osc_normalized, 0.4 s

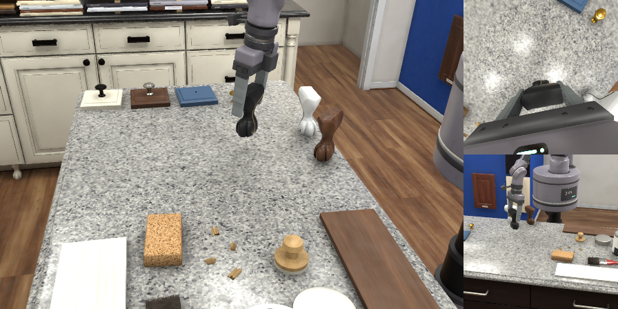R 300 -543 119, 1 -14 -99, -100 -4 -1, 77. Camera 1124 -30 563, -71 -48 -51, -57 82 2

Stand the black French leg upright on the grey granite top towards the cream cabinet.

[-0.482, -0.233, 0.023, 0.006, 0.009, -0.239, -0.35]
